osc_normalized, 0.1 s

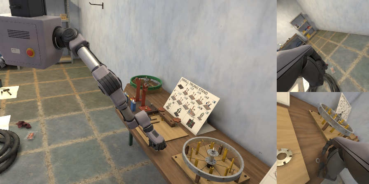R 6 -746 17, 0 0 -100, -28 -96 0, 13, tips 15 27 108, 23 66 109, 5 43 74, -11 40 66, -27 38 59. L 439 419 282, 0 0 -100, -93 -37 0, 0, tips 21 -44 81, 20 -47 125, 5 -44 74, -11 -40 66, -27 -38 60. Base. Camera -1021 -801 871, 89 17 -42, 21 -98 6

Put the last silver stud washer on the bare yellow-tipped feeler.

[0.004, -0.003, -0.028, 0.000, 0.000, 0.000, 0.73, 0.000, 0.000, 0.000, 0.000, 0.000, 0.000, 0.000, 0.000, 0.000, 0.000, 0.000, 0.000, 0.000, 0.000, 0.000, 0.000, 0.000, 0.000, 0.000, 0.000, 0.000, 1.00, 0.000, 0.000, 0.000, 0.000, 0.000, 0.000, 0.000, 0.000, 0.000, 0.000, 0.000, 0.000, 0.000, 0.000, 0.000, 0.000, 0.000, 0.000]
